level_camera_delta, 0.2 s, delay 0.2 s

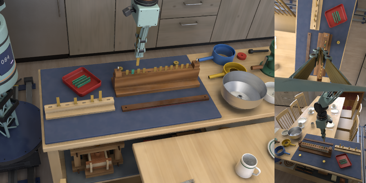R 72 836 1105, -2 100 -1, -25 1 97, 1. Base. Camera 1081, 5 69 72, 100 -8 0

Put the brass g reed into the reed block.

R559524548501500498499 B500500500
